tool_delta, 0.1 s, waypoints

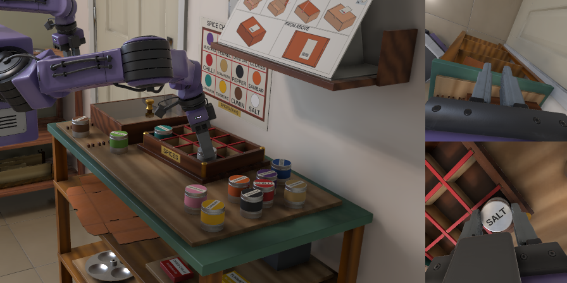R 10 545 1420, 30 95 5, 16 0 -99, 49. L -449 463 1939, 11 98 18, 72 -20 66, 18. Base. Camera 1466, 2 35 94, 100 -5 0

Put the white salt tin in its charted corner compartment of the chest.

R500500501500500500515 L499500500500499501500 B500500500
